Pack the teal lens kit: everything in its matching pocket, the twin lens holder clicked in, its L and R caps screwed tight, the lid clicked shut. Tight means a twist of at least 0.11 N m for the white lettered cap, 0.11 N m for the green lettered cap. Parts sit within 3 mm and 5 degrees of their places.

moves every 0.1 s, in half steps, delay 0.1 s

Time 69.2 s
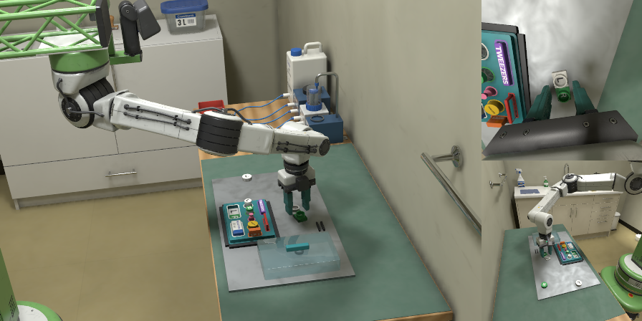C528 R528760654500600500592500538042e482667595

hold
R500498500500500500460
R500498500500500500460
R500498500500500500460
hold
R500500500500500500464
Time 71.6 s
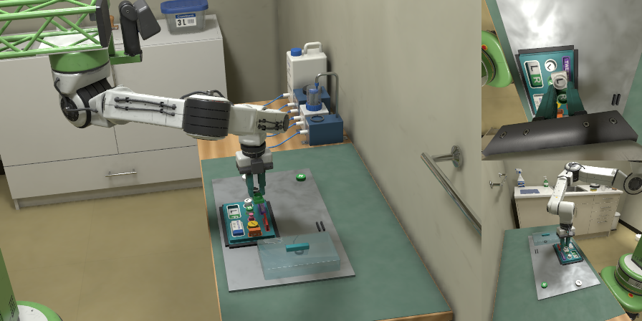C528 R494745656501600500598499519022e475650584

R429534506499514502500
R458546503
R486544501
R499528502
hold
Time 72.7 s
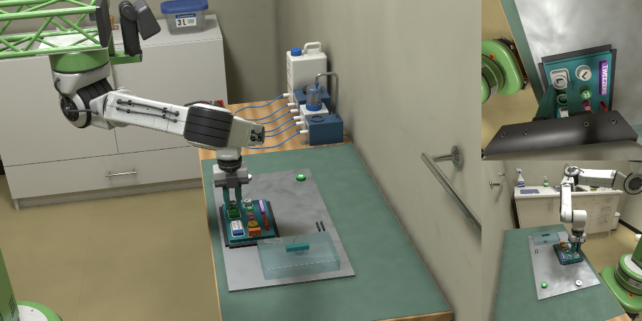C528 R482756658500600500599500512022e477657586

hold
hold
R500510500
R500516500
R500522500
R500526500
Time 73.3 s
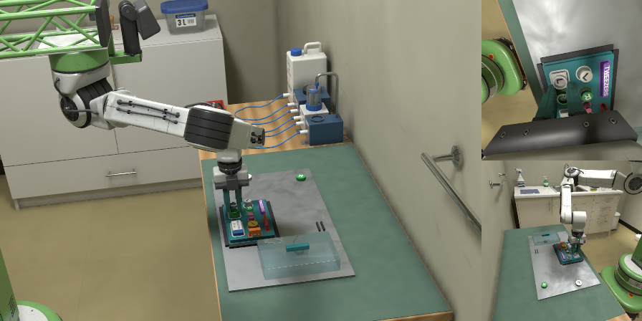C528 R482758658500600500599500512022e477658586

R500528500
R500524500
R500526500
R500524500
R500518500
R500510500
R500500500
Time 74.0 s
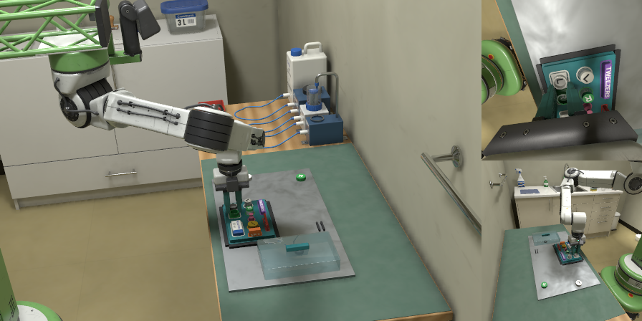C528 R482759658500600500599500512022e477659586

R500492500
hold
R500492500
hold
hold
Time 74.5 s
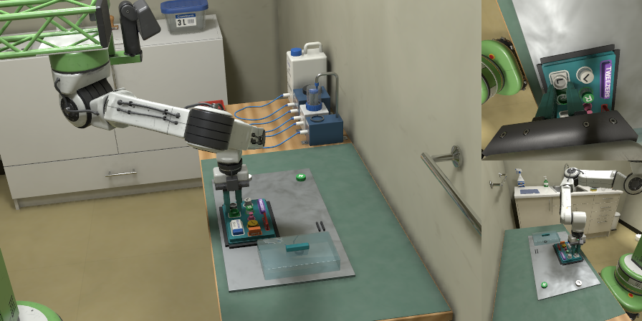C528 R482758658499600500599501512022e477658586

hold
R500502500
R500506500499500497511
hold
R500500500500500500500
hold
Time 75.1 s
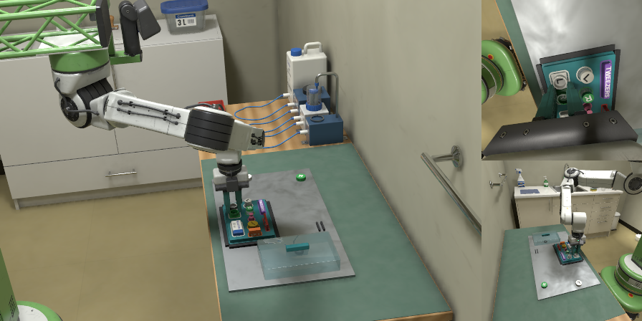C528 R482758658500600500599500512025e477659586

hold
hold
hold
hold
R498478499
R500458504500498500511
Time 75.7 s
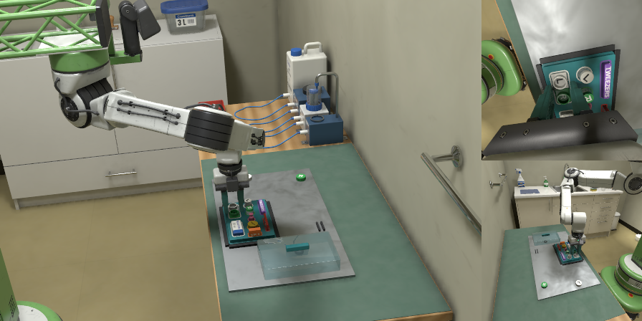C528 R482757658500600500599500512033e477658586

R503452524500488500500
R508460549500476500500
R511472569500468500500
R513486579500466500500
R513496586500466500500
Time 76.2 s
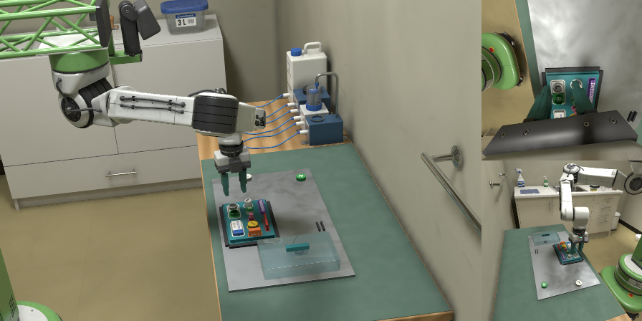C528 R484748671500600500594500533044e483653596

R513500586500466500500
R513500586500466500500
R513498586500466500500
R513500586500466500500
R513502586501466498500
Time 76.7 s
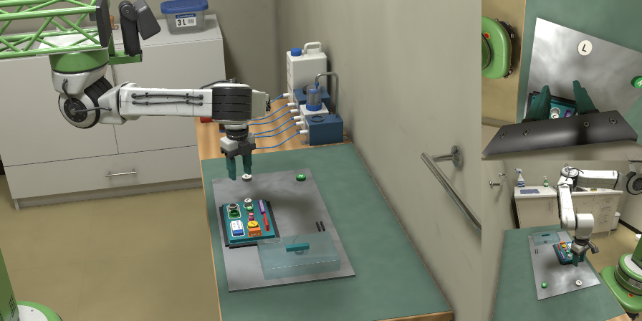C528 R488748694499600500580501560044e490656618

R513506582501468498500
R513510575501470498500
R510518555500476500500
R505520534500482500500
R501514514
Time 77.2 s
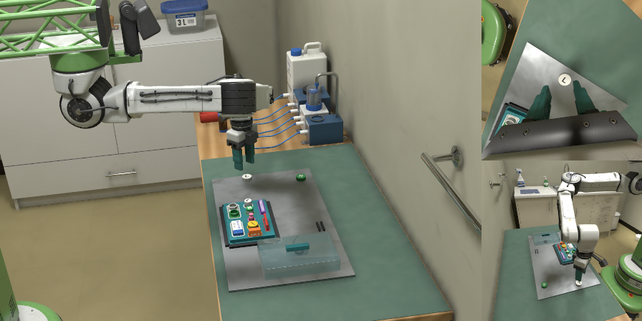C528 R491751710500600500564501577044e491660633

hold
hold
hold
hold
R500518500
R502538501
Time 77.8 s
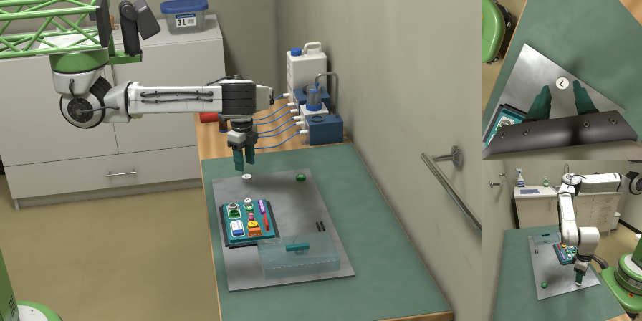C528 R491754711500600500562500578044e491662635

R500550500
R500546500
R498528499
R499510502
R500500500
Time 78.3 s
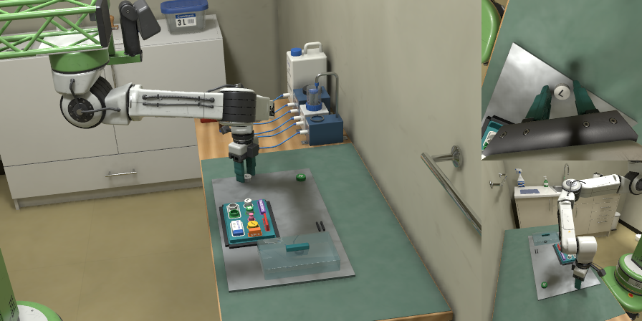C528 R491763711500600500562500578044e491668637

R500498500500500500482
hold
hold
hold
hold
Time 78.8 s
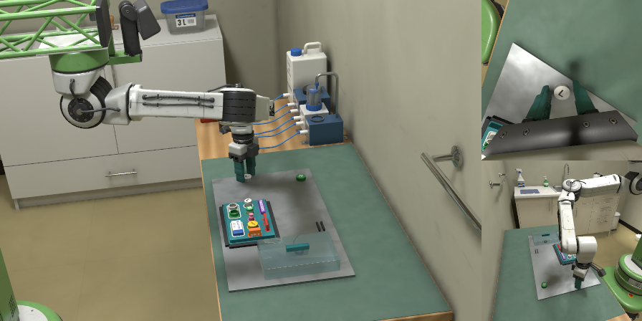C528 R491763711500600500562500578034e491668637

hold
hold
hold
R500480500500500500495
R500458500
R500448500
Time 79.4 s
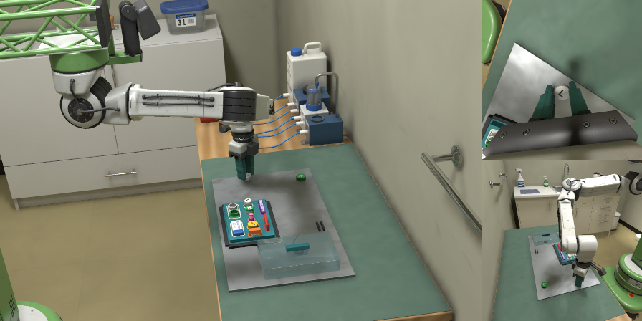C528 R491758711500600500562500578029e491665636

R498450495
R493452474500498500500
R490458450
R484472428
R481488415500498500500
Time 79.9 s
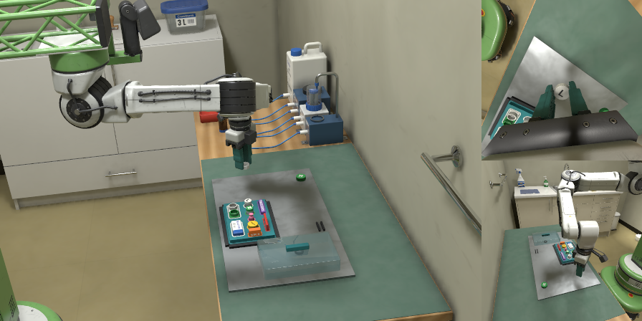C528 R489747702501600500561499579029e491657625

R482496409e485492413
R482498409499498502500e481490415
R481500411499498502500e478486418
R480500410e473484422
R481506408500498500500e468490420
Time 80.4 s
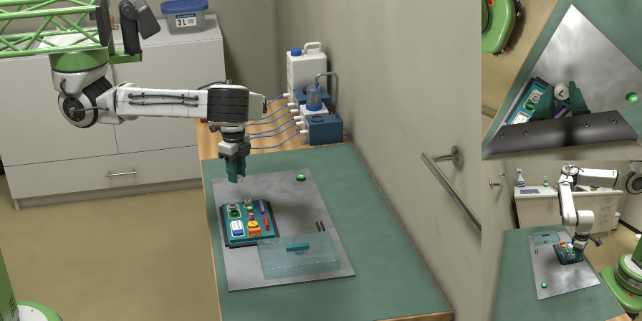C528 R484747678500600500560500580029e485653603

R482508414
R486520432499498502500
R490530454
R494528477
R497522492
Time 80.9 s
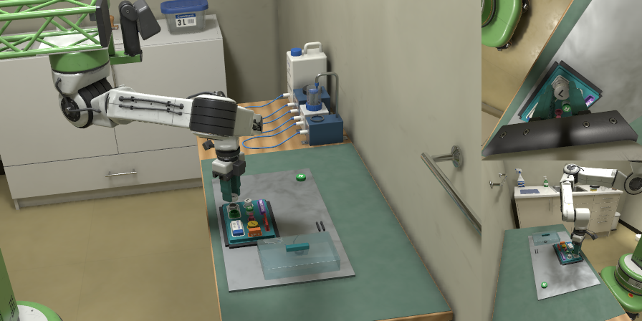C528 R481752662500600500559500581029e479654590

R500516500
R500510500
hold
hold
hold
R500504500
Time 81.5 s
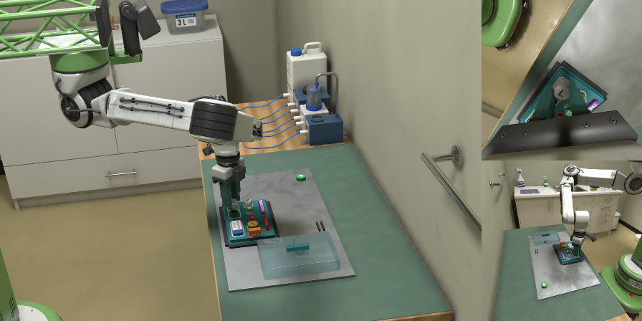C528 R481755662500600500559500581029e479656590

R500510500
R499512502
R499510502
R500506500
hold
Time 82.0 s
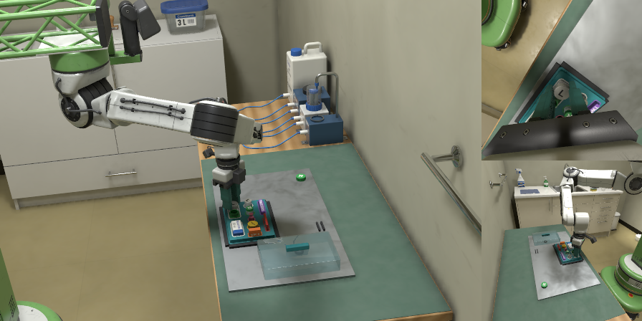C528 R481757662500600500559500581029e480657591

hold
R502504501500544500500
R502504501500590500500
R504504502501612498500
R504504502500616500500
R504504500500616500500e490534485
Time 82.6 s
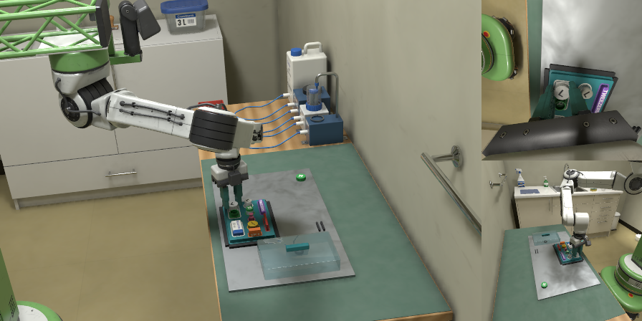C528 R481757663500600500597500523029e479662589

R503504499500616500500
R504504497500616500500
R504502497500608500500
R501502498500570500500
hold
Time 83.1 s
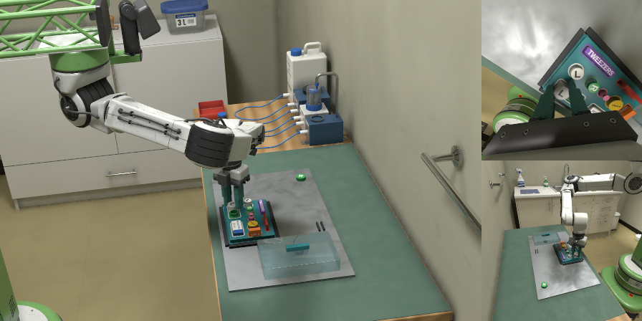C528 R482757663500600500578500437029e476669586

hold
hold
R500502500500502500510
R500502500500502500505
R500502500500500500500
hold
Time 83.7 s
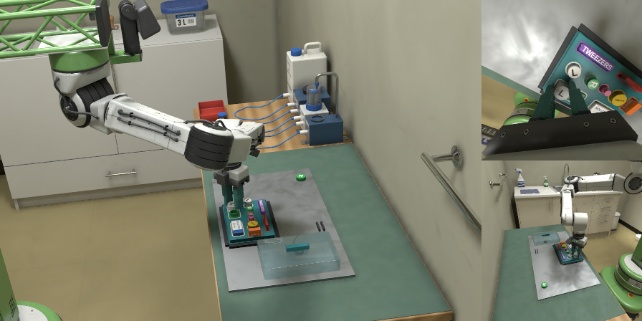C528 R482757663500600500576500435029e476669586

hold
hold
R498500499500476500500
R497500501500432500500
R497498501500400500500e508478506
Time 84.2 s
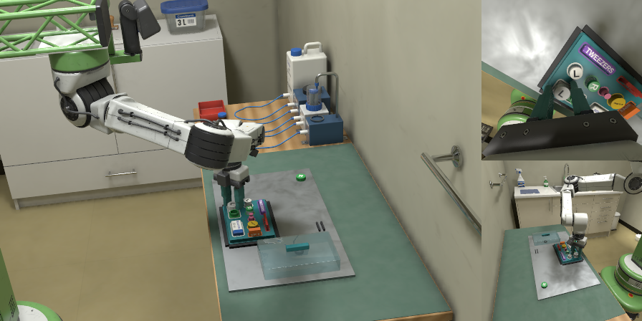C528 R482758663500600500589500454034e477667586

R496498503500388500500
R494500499500386500500
R496500498500386500500
R496500498500388500500
R496498500500388500500
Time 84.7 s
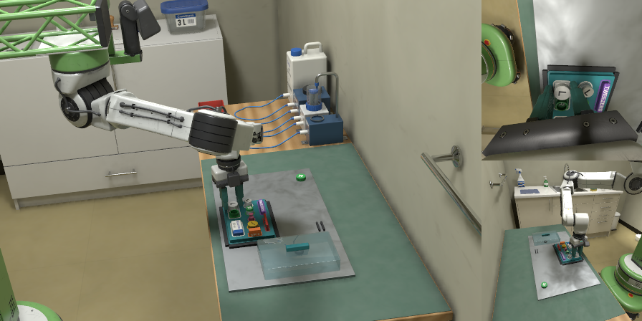C528 R481758663500600500586500551034e479660590

R496498498500412500492
R498500499500454500500
R500500500
hold
hold
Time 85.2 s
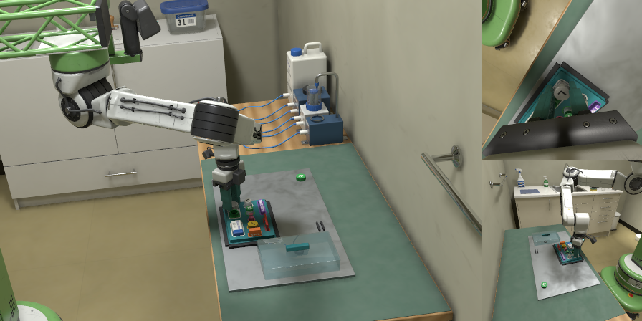C528 R481758662500600500558500581030e480657591

hold
R500500500500526500495
R502500501500568500500
R504500502500600500500
R504500502500612500500
R504500500500614500500
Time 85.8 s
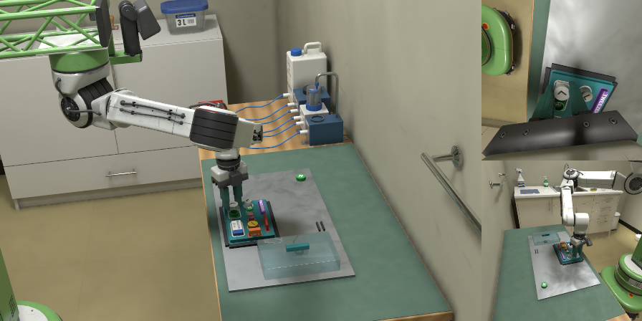C528 R481758663500600500595500531029e479661589

R503500499500614500500e488536485
R503500499500614500500
R503500499500612500500
R503500499500588500500
R500500500500546500500
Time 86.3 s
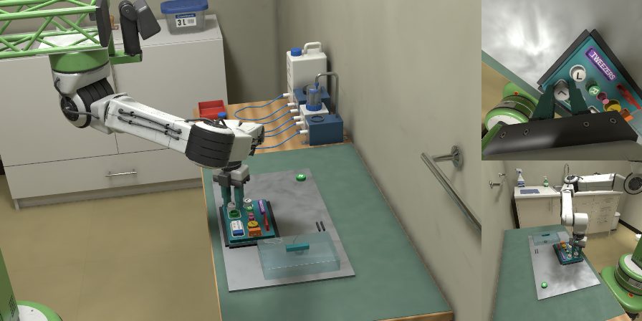C528 R482758662500600500580500440029e476669586

hold
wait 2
R500498500500500500510
R500498500500500500504
hold
hold
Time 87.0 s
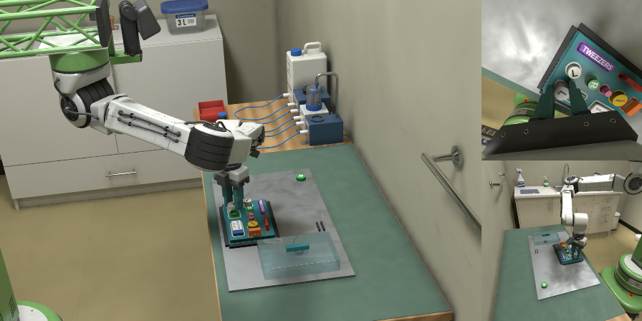C528 R482758662500600499576499435035e476670586

R497500501500474500500
R497500501500430500500
R497500501500400500500
R497498501500390500500
R496500500502388501500
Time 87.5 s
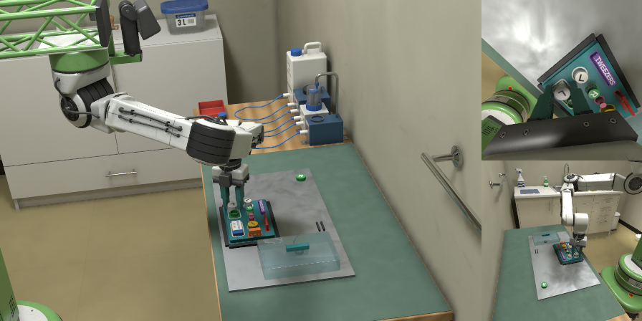C528 R482758663501600500598499482033e478664588

R496500500502386501500
R496500498500386500500
R496498500500386500500e508476511
R496498498500412500493
R498498499500456500500
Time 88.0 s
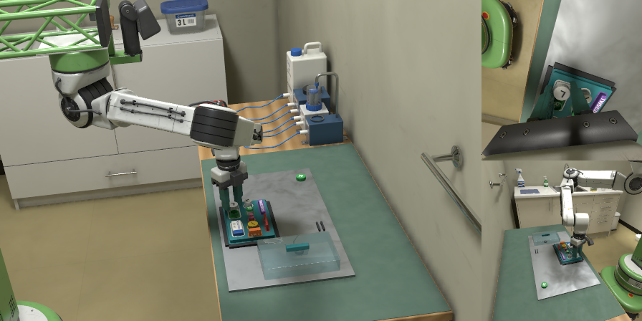C528 R481758662500600500574500568033e480658590

hold
hold
R500500500500500500500
R500500500500500500494
R500500500500524500500
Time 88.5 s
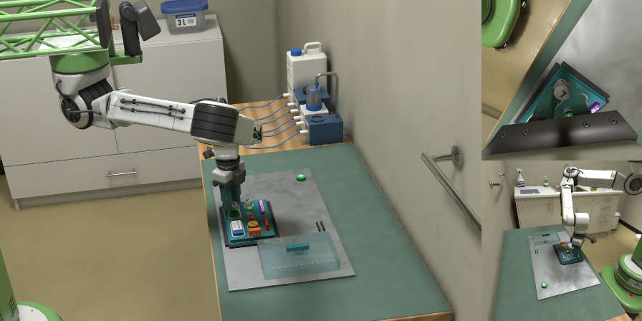C528 R481758662500600500559500581030e480657591

R502500501500568500500
R504500502500600500500
R504502502500612500500
R504502502500614500500e490536485
R503500499500614500500
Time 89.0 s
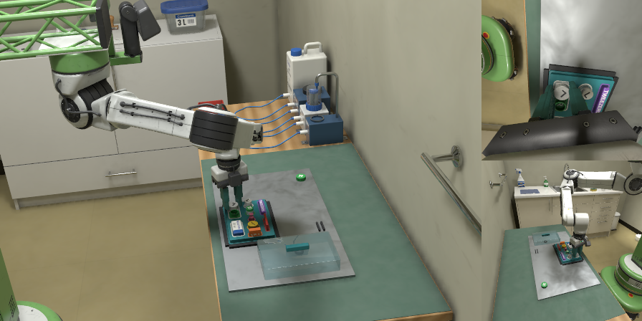C528 R482758663500600500598500521030e478663588

R503502499500614500500
R503502499500614500500
R503500499500588500500
R500500500502544501500
hold
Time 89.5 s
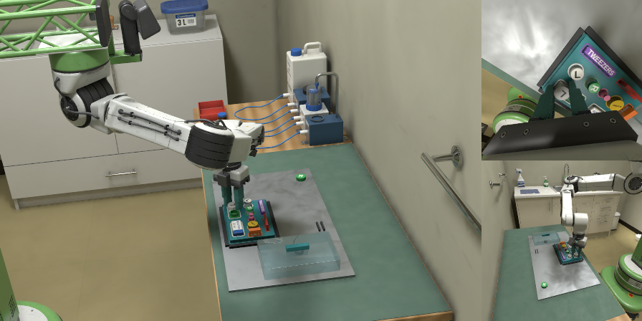C528 R482758662500600500577499437030e476670586

R500500500500502500500
hold
hold
R499500502500500500510
R499500502500500500504
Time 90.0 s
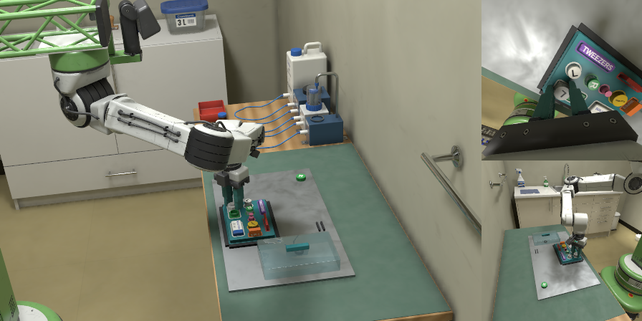C528 R482758662500600499576499435030e476670586

hold
hold
R498500499500474500500
R497500501500432500500
R497500501500400500500
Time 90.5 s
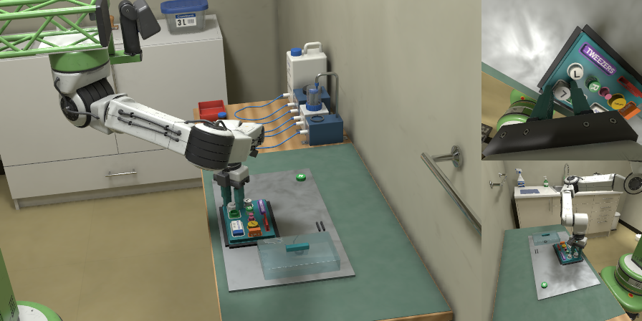C528 R482758663500600500588500453034e477668587

R497498501500388500500
R496498500500386500500
R496498500500386500500
R496500498500388500500e506478510
R496500498499388502500
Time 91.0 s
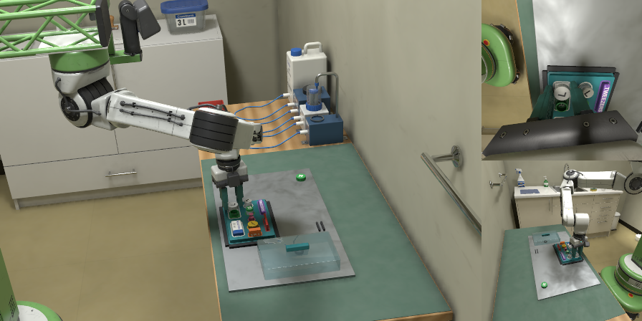C528 R481758663501600500586499551034e479660590

R496500498499412502493
R498498499500454500500
hold
hold
R500500500
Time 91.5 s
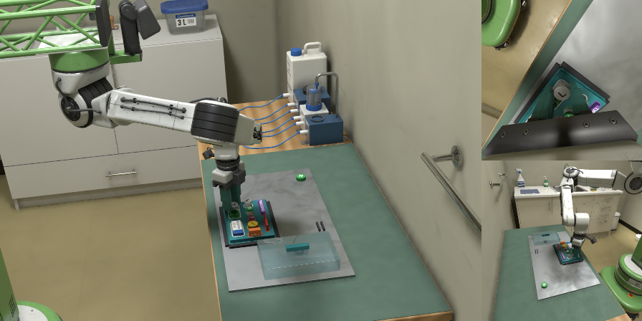C528 R481758662500600500559500581030e480657591

R500500500500500500494
R500500500500524500500
R502500501500568500500
R504500502500602500500
R504500502500612500500
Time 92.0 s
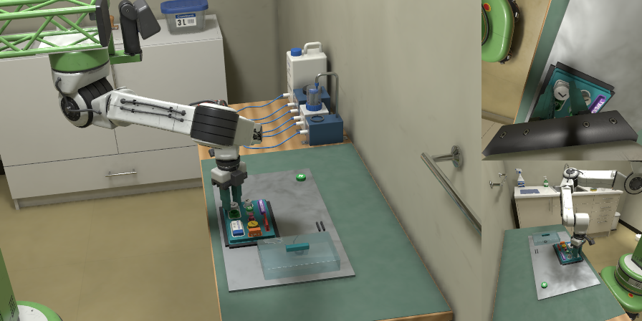C528 R481758663500600500587500550030e479660590

R504500502500614500500
R504500500500614500500
R503500499500614500500e488534485
R503500499500612500500
R501500498500588500500
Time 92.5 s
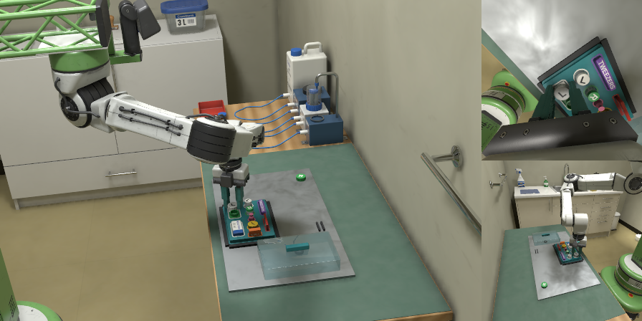C528 R482758663500600500588500452030e477668587

R500500500500546500500
R497500501500516500500
hold
R497500501
R497500501500502500510
R497500501500502500505
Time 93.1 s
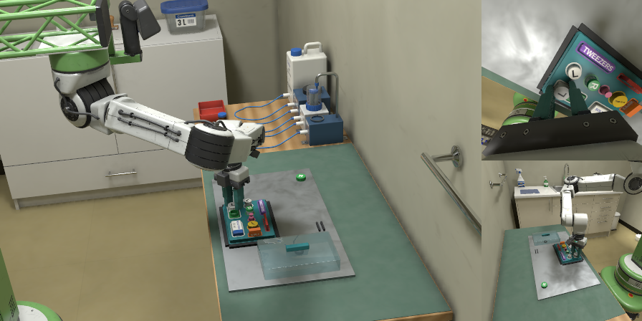C528 R483758662500600499576499436029e476669586

hold
R500500500502500501500
R500500500
hold
hold
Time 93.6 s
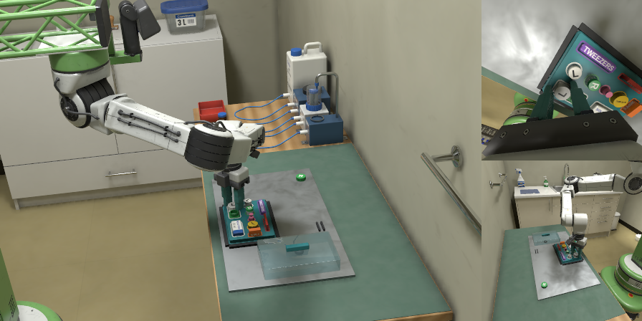C528 R482758662500600500576500435034e476670586

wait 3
R500480500
R505460503500496500510
R524452519500480500500
R547456540500460500500
R568472556498446499500
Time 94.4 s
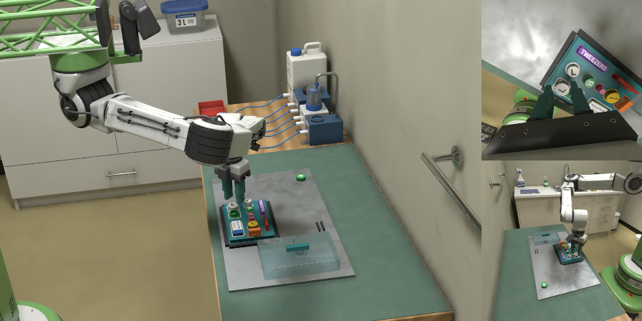C528 R486751665500600500582500443034e479664589

R579488564500442500500
R583498569500442500500
R583498569500440500500
R583498569501440498500
R584500567501440498500
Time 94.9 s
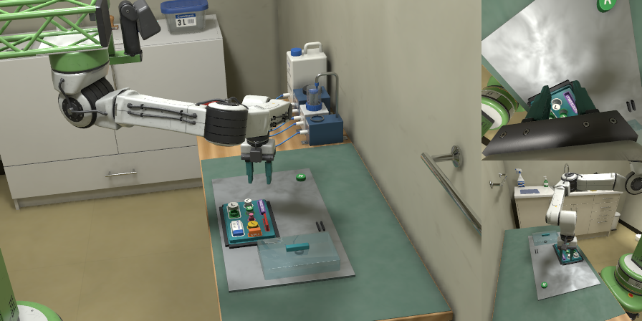C528 R507748682500600499600500493044e487664609

R584500567501440498500
R583500569500442500500
R581504565500444500500
R573510559501448498500
R554518544501456498500
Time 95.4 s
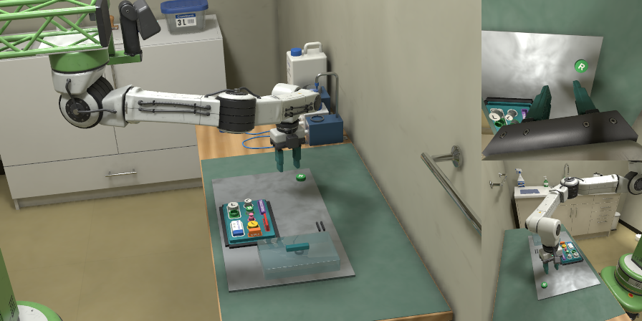C528 R528749700499600500590501544044e491668632

R535524528501468498500
R519518512501484498500
hold
R500500500
hold
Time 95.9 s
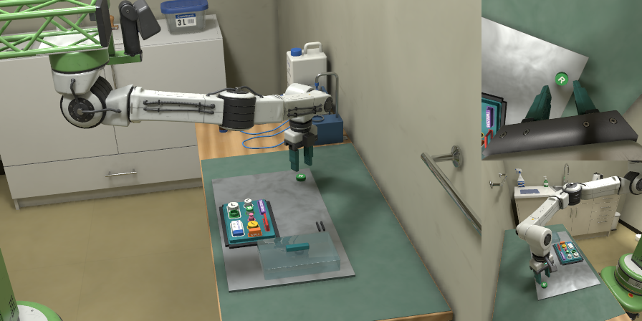C528 R535752705500600500580500560044e490671639

R500504500
R499520502
R499536502
R499546502
R500546500
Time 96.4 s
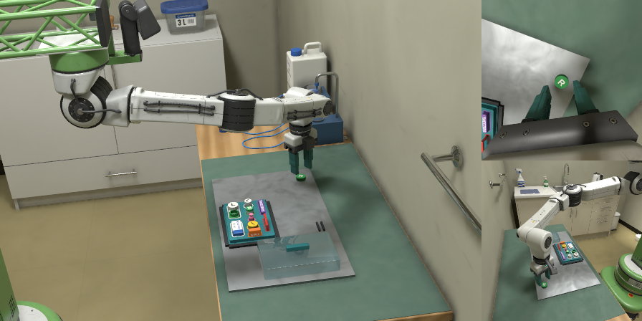C528 R535757705500600500580500560044e489675641

R498530499
hold
hold
R500500500500500500482
hold
hold
